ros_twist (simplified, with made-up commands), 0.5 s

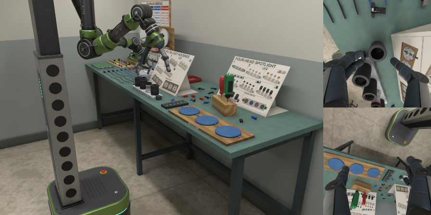R 279 -478 1129, 4 13 -99, -46 88 10, 126, tips 0 -75 146, 12 74 147, -12 74 147. L 587 330 903, -2 0 -100, 94 -34 -2, 60, tips 0 39 145, 12 -38 147, -12 -38 146. Base. Camera -295 -1602 1380, 45 83 -34, 88 -48 -2

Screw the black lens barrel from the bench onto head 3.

right_twist: {linear: {x: 0.000, y: 0.000, z: 0.000}, angular: {x: 0.00, y: 0.00, z: 0.00}}
right_gripper: {position: 0.126}
right_thumb: {thumb_x: 0.000, thumb_y: 0.000, thumb_z: 0.000}
right_index: {index_x: 0.000, index_y: 0.000, index_z: 0.000}
right_middle: {middle_x: 0.000, middle_y: 0.000, middle_z: 0.000}
left_twist: {linear: {x: 0.000, y: -0.004, z: -0.069}, angular: {x: 0.00, y: 0.00, z: 0.00}}
left_gripper: {position: 0.066}
left_thumb: {thumb_x: 0.000, thumb_y: 0.000, thumb_z: 0.000}
left_index: {index_x: 0.000, index_y: 0.000, index_z: 0.000}
left_middle: {middle_x: 0.000, middle_y: 0.000, middle_z: 0.000}
cmd_vel: {linear: {x: 0.000, y: 0.000}, angular: {z: 0.000}}
